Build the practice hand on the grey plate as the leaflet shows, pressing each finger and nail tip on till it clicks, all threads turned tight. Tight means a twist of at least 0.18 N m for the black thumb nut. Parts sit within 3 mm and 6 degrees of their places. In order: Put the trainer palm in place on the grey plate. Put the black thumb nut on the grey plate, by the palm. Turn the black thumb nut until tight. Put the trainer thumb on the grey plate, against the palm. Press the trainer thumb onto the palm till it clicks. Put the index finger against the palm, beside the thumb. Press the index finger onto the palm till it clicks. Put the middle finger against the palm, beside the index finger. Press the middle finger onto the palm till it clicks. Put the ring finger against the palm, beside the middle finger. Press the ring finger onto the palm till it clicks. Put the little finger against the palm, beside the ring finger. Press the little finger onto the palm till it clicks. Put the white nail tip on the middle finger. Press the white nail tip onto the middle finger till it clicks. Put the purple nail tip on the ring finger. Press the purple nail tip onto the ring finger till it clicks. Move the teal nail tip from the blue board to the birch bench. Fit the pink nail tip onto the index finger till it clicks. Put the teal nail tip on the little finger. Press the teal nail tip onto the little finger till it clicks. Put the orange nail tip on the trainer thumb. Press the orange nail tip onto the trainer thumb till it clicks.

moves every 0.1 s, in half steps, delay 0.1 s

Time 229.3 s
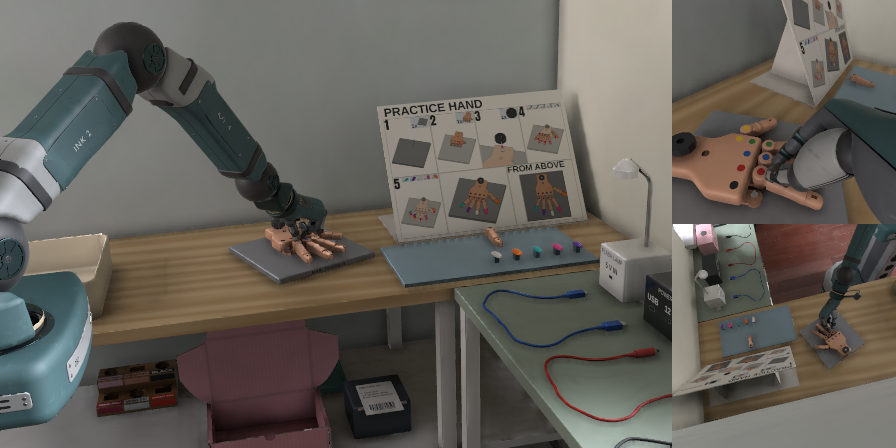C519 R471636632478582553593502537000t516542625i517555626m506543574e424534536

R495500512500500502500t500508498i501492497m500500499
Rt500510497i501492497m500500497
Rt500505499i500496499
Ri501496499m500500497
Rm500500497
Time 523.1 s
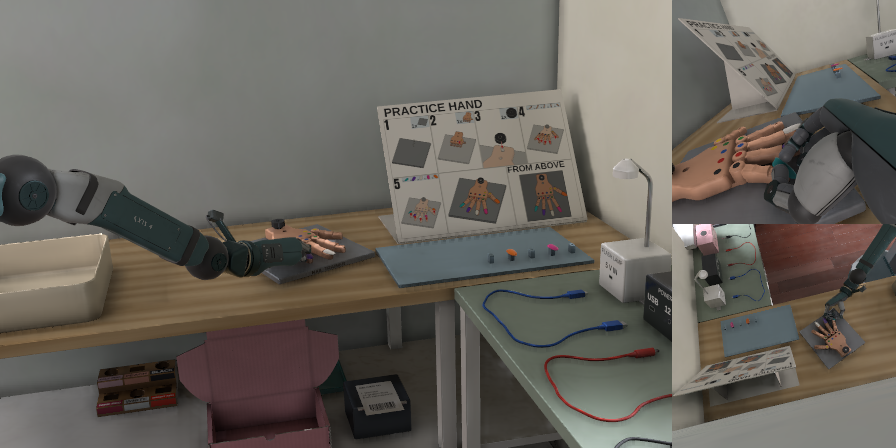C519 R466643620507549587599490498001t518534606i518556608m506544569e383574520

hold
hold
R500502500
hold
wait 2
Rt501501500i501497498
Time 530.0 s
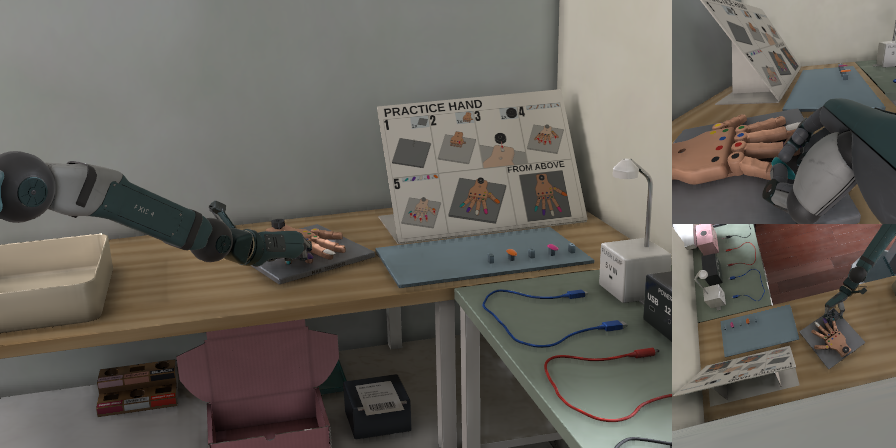C519 R466643620503564577599489505000t519534606i519555608m506544569e383573520

R500494502482492500500
R500496502480492500500
R500500502484492499500
R500500502490496499500
hold
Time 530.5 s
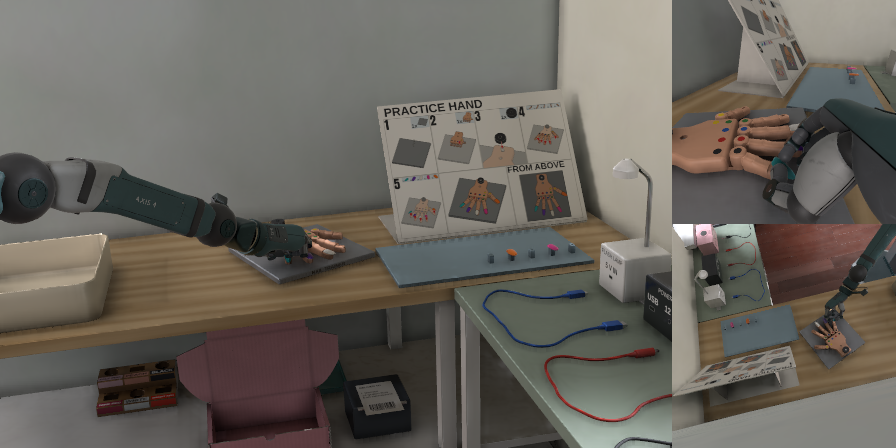C519 R466643621499574567599490513000t519534606i519555608m506544569e383574520

hold
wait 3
R502502498
hold
R502502500
R500502500
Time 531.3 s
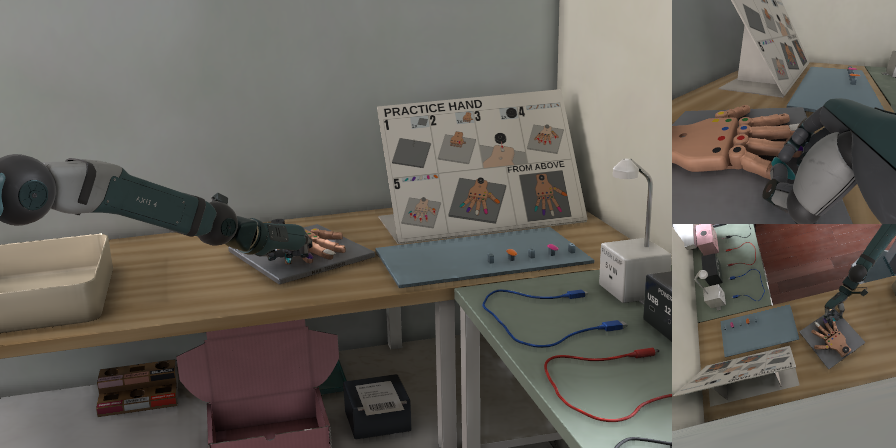C519 R466643620499574567599490513000t519534606i519555608m506544569e383574520

hold
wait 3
R502502500
hold
hold
hold
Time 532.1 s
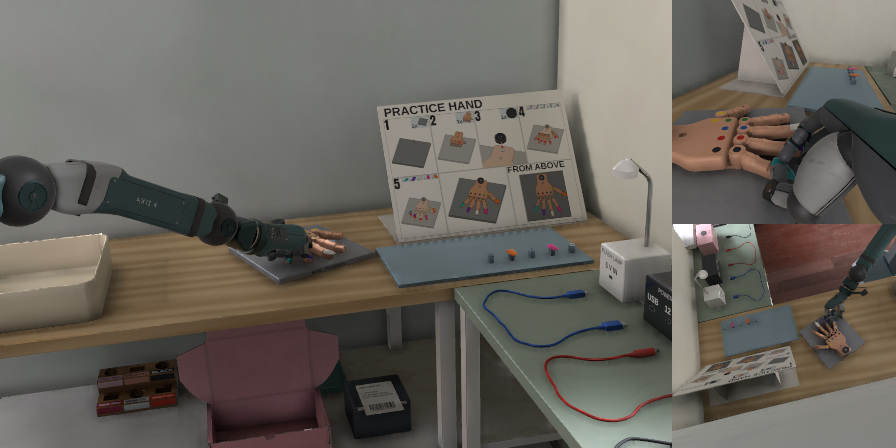C519 R466643620499574567599490513000t519534606i519555608m506544569e383575520

R500500500
hold
hold
Rt501499501i500500501
Rt502501501i500499500
Rt501501501i500500499
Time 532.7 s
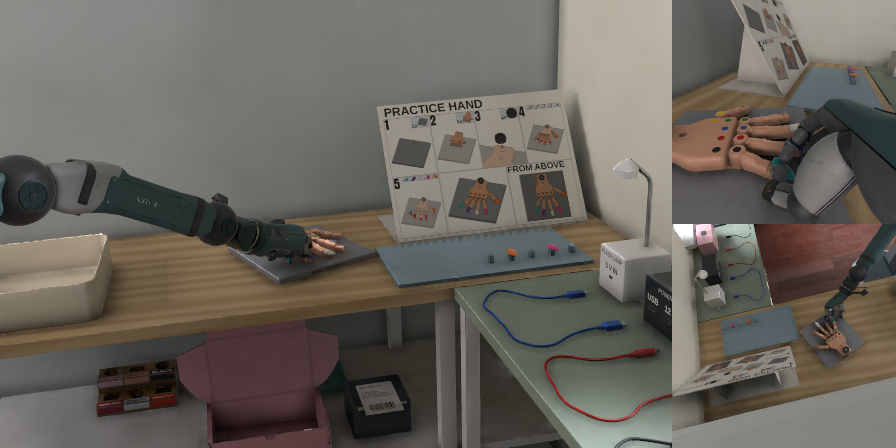C519 R466643620499574567599490513001t520534607i519555608m506544569e383574520

Rt501501501i500501500
Rt501501501
hold
Rt501501501
Rt501501501
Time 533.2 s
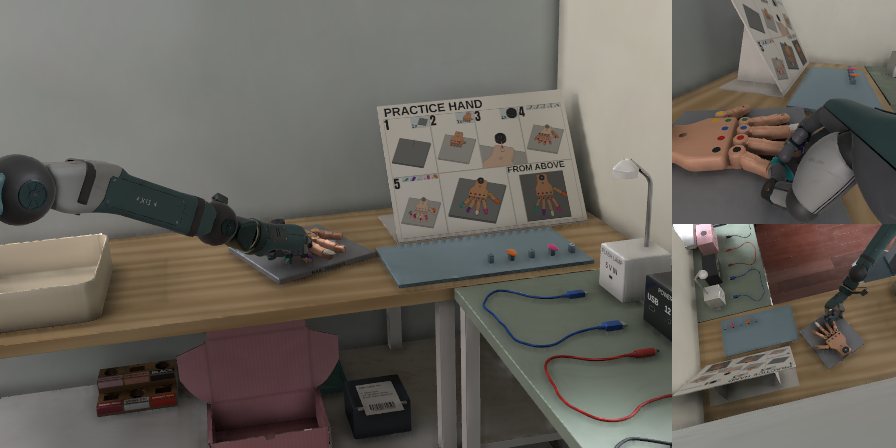C519 R466643620499574567599490513001t520534608i519556608m506544569e383574520

hold
hold
hold
Rt500500499
Rt500498500i500502500
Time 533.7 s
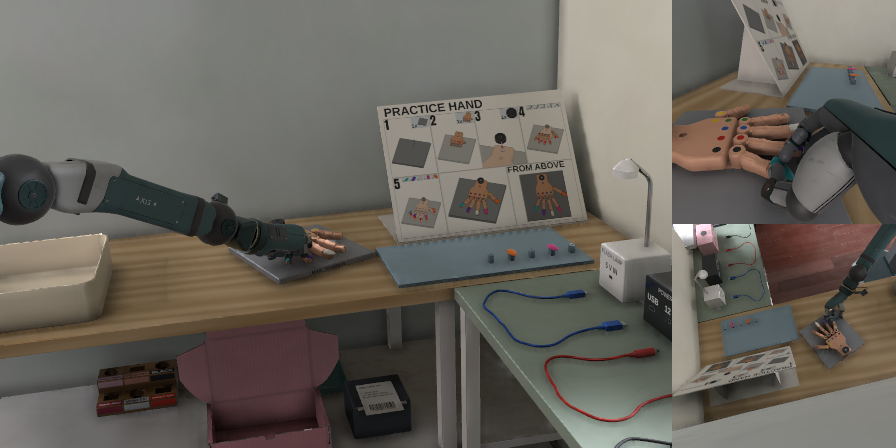C519 R466643620499574567599490513001t521534608i519556609m506544569e383574520

Rt500495500i500505500
Rt499491501i499511500m500500501
Rt498493500i499508499m500500503
Rt498498499m500500504
Rt498501498
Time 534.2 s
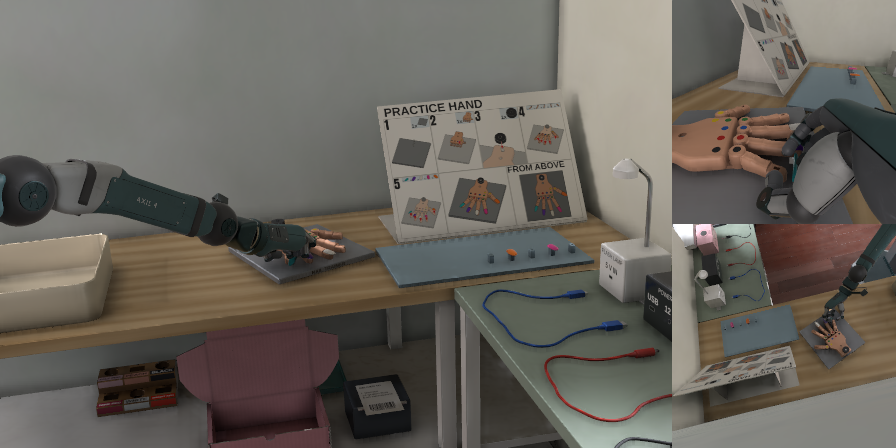C519 R466643620499574567599490513013t519526608i518566608m506544572e383574520

Ri499500500m500500502
Rt499501499
hold
R498498500
hold
R500496498
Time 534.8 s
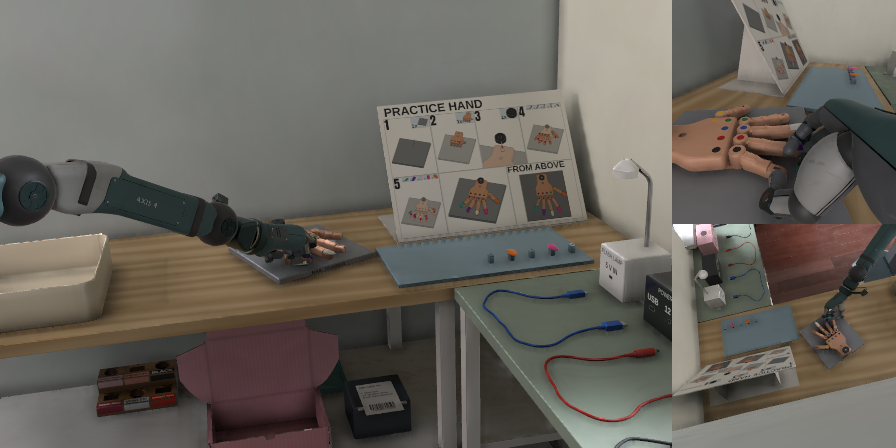C519 R466643621499574567599490513012t518528606i517566608m506543574e383574520

R500496498
hold
hold
hold
R502492498
R501484492
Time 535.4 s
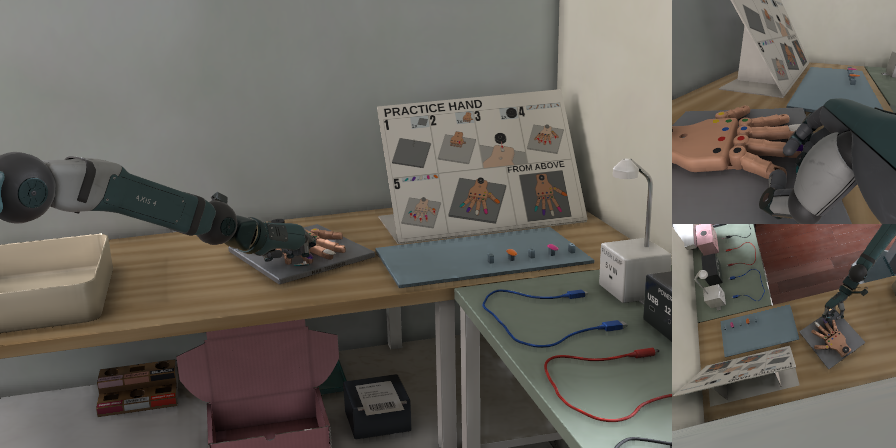C519 R466643620499574567599490513012t518528606i517566608m506543574e383573520

R504476478498502498500
R509476463
R512482455496502496500
R514492453496502496500
R512498457496502496500
